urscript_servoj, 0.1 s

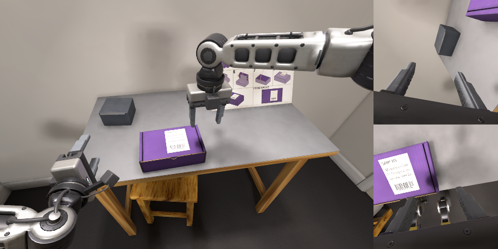R joints 97 30 -102 87 97 -82 54, 490 -127 949, 0 0 -100, 4 -100 0, 70. L joints 74 53 -124 133 -29 -90 24, 437 204 932, 98 5 -21, -21 -1 -98, 70. Torso joints 417. Base. Camera 122 -12 1294, 72 -11 -69, -15 -99 0
servoj([1.6871, 0.5231, -1.7808, 1.5260, 1.6846, -1.4239, 0.9429]) # right
rq_move(92) # right
servoj([1.2879, 0.9318, -2.1598, 2.3259, -0.5109, -1.5674, 0.4276]) # left
rq_move(93) # left
set_torso([0.417])
set_base([0.000, 0.000, 0.0000])

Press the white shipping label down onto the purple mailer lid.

servoj([1.7138, 0.6068, -1.7613, 1.5245, 1.6987, -1.4717, 0.8588]) # right
set_base([0.000, 0.000, -0.0001])
